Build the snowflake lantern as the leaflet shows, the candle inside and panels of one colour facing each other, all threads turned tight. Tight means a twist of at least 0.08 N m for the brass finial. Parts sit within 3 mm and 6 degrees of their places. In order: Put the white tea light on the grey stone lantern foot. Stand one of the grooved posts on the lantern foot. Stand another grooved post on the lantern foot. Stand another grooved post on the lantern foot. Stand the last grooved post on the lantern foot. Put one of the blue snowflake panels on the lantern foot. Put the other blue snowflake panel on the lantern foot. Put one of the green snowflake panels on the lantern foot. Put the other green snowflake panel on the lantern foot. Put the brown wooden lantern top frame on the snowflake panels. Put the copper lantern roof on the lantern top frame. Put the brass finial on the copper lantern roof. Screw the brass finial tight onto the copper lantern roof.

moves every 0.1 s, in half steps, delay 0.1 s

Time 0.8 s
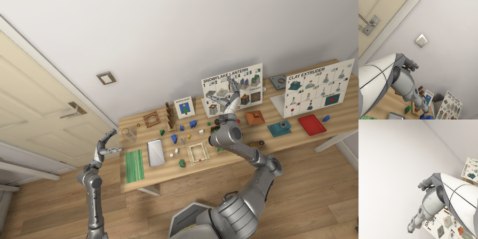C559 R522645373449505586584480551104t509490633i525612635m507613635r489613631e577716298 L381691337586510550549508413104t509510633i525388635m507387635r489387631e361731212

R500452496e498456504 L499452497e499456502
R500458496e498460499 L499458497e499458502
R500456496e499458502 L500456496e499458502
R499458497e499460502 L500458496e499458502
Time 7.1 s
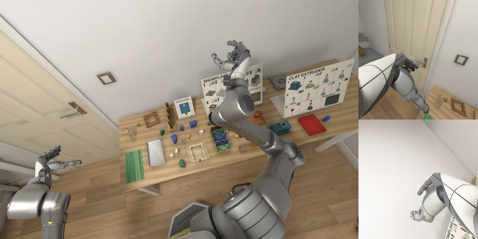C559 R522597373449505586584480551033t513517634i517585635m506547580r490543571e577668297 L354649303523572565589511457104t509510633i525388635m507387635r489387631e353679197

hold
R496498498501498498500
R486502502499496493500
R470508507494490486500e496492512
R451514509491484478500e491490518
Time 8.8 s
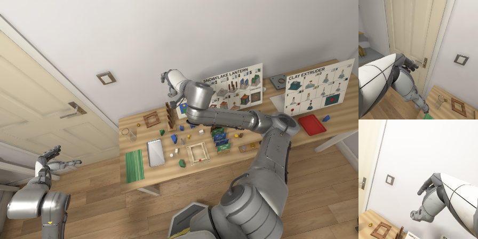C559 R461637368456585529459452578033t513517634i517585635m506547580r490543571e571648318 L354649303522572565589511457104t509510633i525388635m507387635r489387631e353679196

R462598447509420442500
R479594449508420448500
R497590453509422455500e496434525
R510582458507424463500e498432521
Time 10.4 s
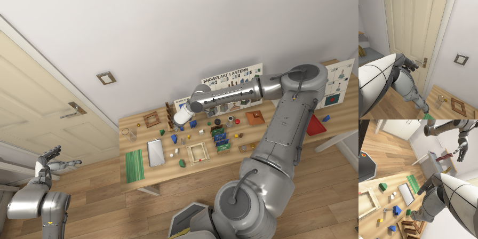C559 R474689351481595524421500438033t513517634i517585635m506547580r490543571e574600327 L354649303523572565589511457104t509510633i525388635m506387635r489387631e353679196

R528502512508494506500e502480496
R524500510508496506500e502486496
R518500509507498504500e502486496
R514500507507498504500e501492498
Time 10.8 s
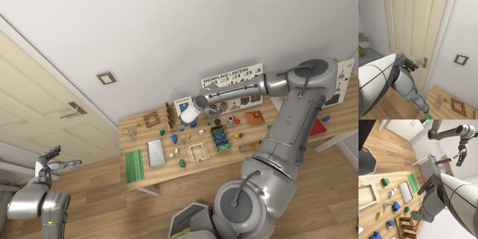C559 R481690355474592529424499435033t513517634i517585635m506547580r490543571e576594325 L354649303523572565589511457104t509510633i525388635m507387635r489387631e353679196

R510498503e497496501
R504498500502500501500
R501498498
hold
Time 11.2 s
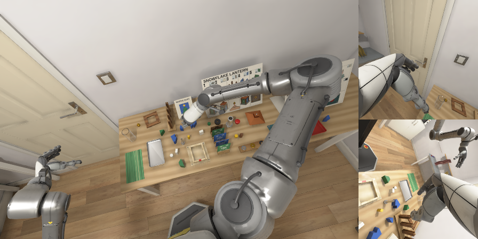C559 R482690356472591531425500434033t513517634i517585635m506547580r490543571e576593324 L355649303523572565589511457104t509510633i525388635m506387635r489387631e353679197

hold
B500499500
B499496501
B499491502
B498485502
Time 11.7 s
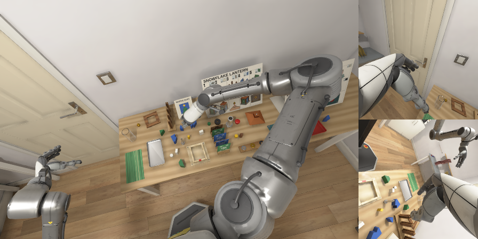C559 R483690356472591531425500434033t513517634i517585635m506547580r490543571e577593324 L355649303523572565589511457104t509510633i525388635m506387635r489387631e353679197

B497479503
B496474504
B496470505
B495465506
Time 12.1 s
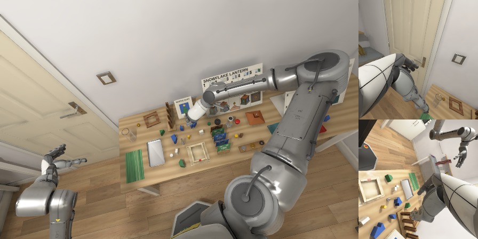C559 R490690360472591531426500433033t513517634i517585635m506547580r490543571e586593330 L363649305522572566590511458104t509510633i525388635m507387635r489387631e364679200

B494460506
B494455507
B494451508
B493448508
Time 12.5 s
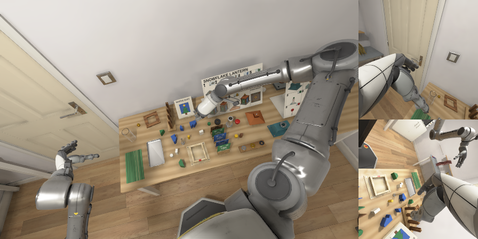C559 R501690365471591531427500432033t513517634i517585635m506547580r490543571e597593337 L375649309521572566591511459104t509510633i525388635m506387635r489387631e377679203

B492444509
B492441510
B492438510
B491435510
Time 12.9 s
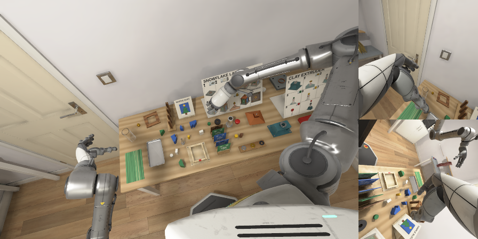C559 R522690377470591530429500430033t513517634i517585635m506547580r490543571e620593353 L397649316519572567592511462104t509510633i525388635m506387635r489387631e405679211

B491433510
B490431511
B490429511
B490429511
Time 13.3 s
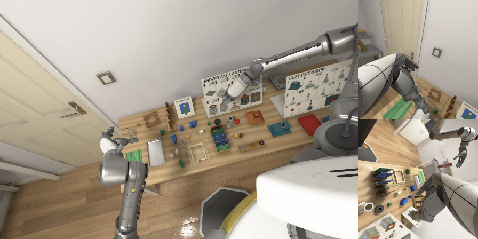C559 R543690390469591529431500428033t513517634i517585635m506547580r490543571e642593369 L420649325517572567593511465104t509510633i525388635m506387635r489387631e432679221

B491428511
B491428512
B490428512
B490429511
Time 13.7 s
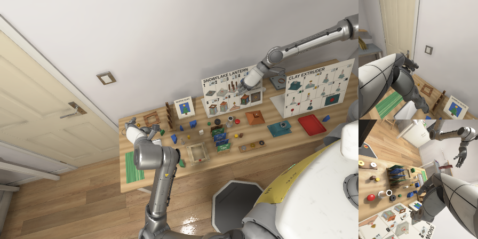C559 R562690402469591528433500426033t513517634i517585635m506547580r490543571e660593382 L442649334515572568594511468104t509510633i525388635m507387635r489387631e453679229

B490430511
B491432511
B491433511
B492436510
